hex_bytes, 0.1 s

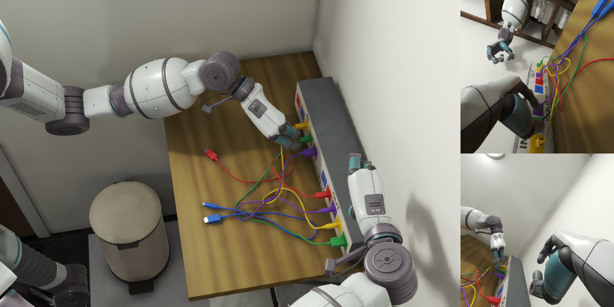R 248 981 632, 3 73 69, -4 -68 73, 8, tips 24 38 133, 26 79 135, 9 55 93. L 151 1136 872, 66 74 11, -42 24 88, 4, tips 21 -40 153, 30 -77 154, 8 -50 80. Base. Camera 1205, -1 81 59, 100 1 0

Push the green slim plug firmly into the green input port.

800800800800800800ED8800800800800800800800800800817807823800800800F83800800800800800800800800800800800800
